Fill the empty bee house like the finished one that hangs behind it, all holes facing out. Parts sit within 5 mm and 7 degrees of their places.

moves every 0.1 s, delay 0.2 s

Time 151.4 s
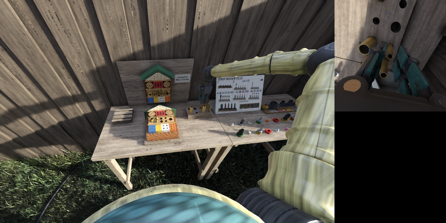C542 R573633430501600501489499599026e630527335

R499503499
hold
R500499500500500500474
hold
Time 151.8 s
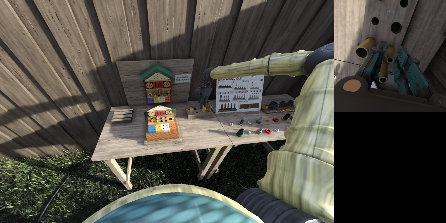C542 R573636430501600501489499599026e630528336

hold
R499500499
hold
hold
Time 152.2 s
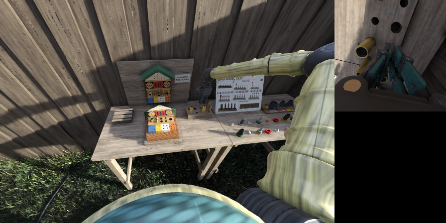C542 R573636430501600501489499599008e630528336

hold
R499490500e503499497
R499478500e505495493
R499462499e505489490
R499451499e504484488
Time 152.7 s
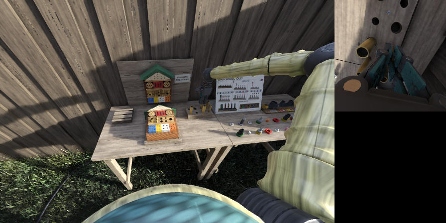C542 R573633430501600501489499599007e631527335

R495447497e501481488
R489451494e498481490
R475464486e495482493
R462478478e491483498
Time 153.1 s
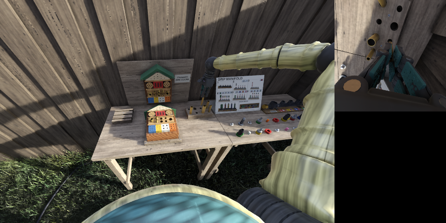C542 R571613429500600502489499599007e632519330

R454491473e487484501
R452497473e485485503
R452500472e483487505
R452500472e482487506
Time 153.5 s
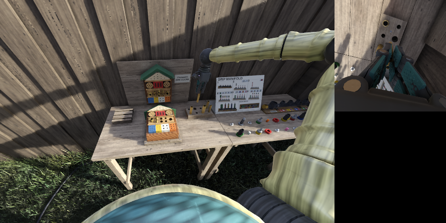C542 R555604420501600502489498599007e627512330

R452501472e480487506
R452500472e478487507
R453500472500500501500e477487507
R453500473e474486508
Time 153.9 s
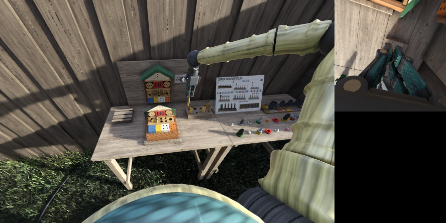C542 R534605408501600502489499599007e618506333

R452500473e472487508
R453501473e470488508
R453502473e469489508
R457505474e469490509
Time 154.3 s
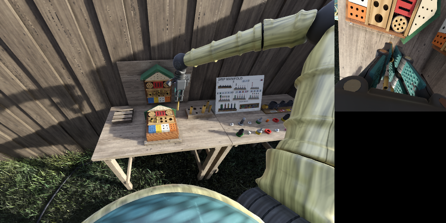C542 R514605396501600502489498599007e605500336

R469510482e476495509
R482514490e485501508
R493510496
hold
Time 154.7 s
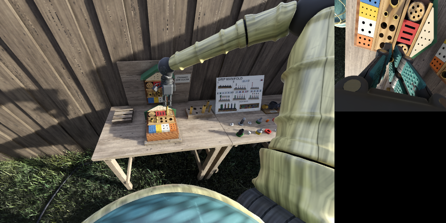C542 R499607388501600502488498599007e596497339

hold
hold
R499501500
R500503500
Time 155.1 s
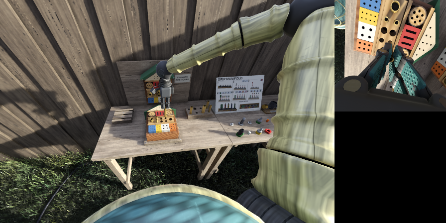C542 R497610386500600502489498599007e594498340

R500504500
R500505499
R500506499
R500506500
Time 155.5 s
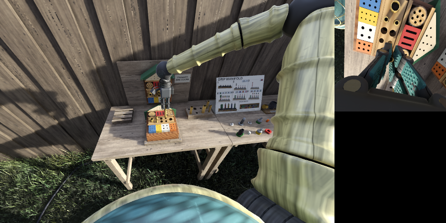C542 R497611386500600502489498599007e594498340

R499505500
R499503500
hold
hold
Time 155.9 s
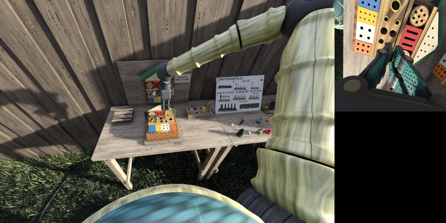C542 R497613386500600502489498599007e593499341

hold
hold
R500508499
R500518499
R500527500e495512511
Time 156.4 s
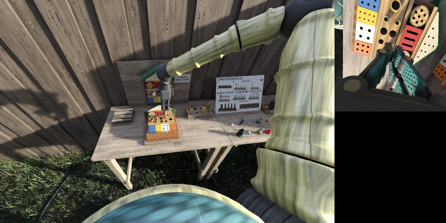C542 R497615386500600502489498599007e592499342

R500531500e494514512
R500531500e493513511
R500527499
R500520499500500500500
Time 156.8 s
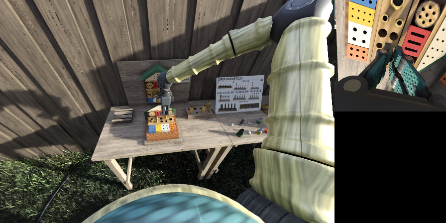C542 R497627386500600501488499599007e589504346

R499512500
R499505500
hold
hold
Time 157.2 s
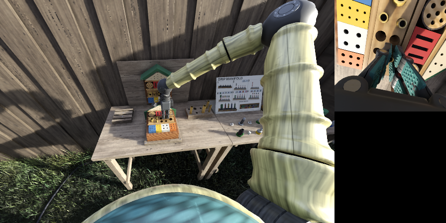C542 R497633386500600501489499599007e588506349

hold
hold
R500500500500500500510
R500500500500500500507
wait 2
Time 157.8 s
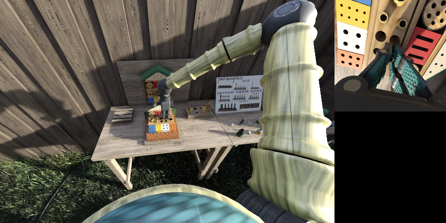C542 R497634386500600501488499599015e588506349

hold
hold
hold
hold
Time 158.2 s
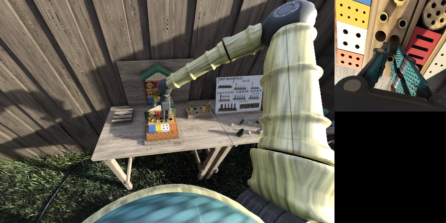C542 R497634387500600501488499599014e587506349

hold
R501500499
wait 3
R499489500
R502480501
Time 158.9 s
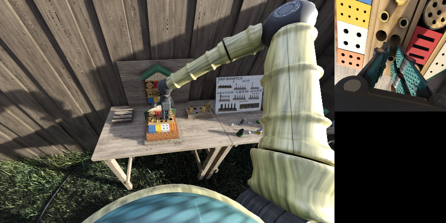C542 R497634386500600501488499599014e588506349

R515477505e521495489
R531481511500500500503e534501487
R543489516e539505486
R549496518500500500503e540508486
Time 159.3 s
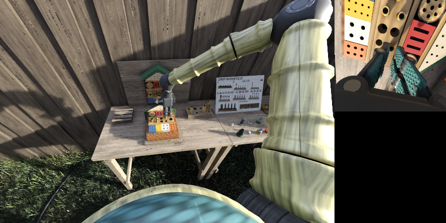C542 R504625389500600502488498599016e597504344

R550500517e539511486
R550500517e537512486
R550500518e535512485
R551500519500500499503e533513485
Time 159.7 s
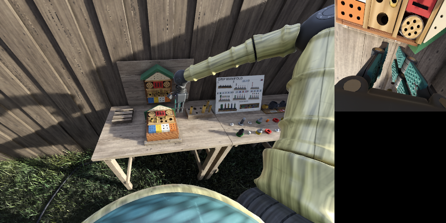C542 R526624396499600501488499599019e614509338

R550499519e531513485
R550499518e530513485
R550500518e528513485
R550500518500500499503e526514485
